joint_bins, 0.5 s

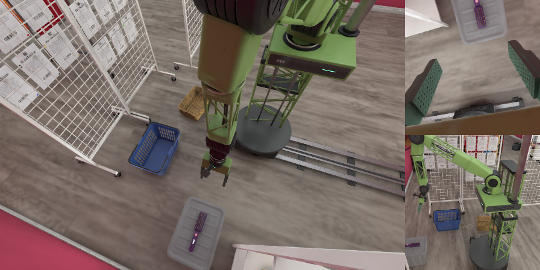R joints 18 59 125 -15 -23 -3, 739 -200 824, 33 0 -94, -2 -100 0, 91. Torso joints 816. Camera 971 -133 1636, -46 -20 -87, -34 94 -4

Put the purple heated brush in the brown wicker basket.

129 161 92 125 128 129 213 128
